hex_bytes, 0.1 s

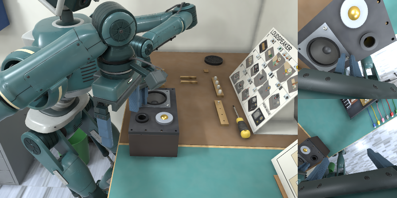R -56 347 415, 0 100 0, -38 0 -93, 110. L -25 525 738, 0 100 0, -75 0 -66, 14. Base. Camera 656, 0 57 82, 100 0 0

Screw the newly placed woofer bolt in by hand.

8008008008008008000008008008008057FA568DF6800800800
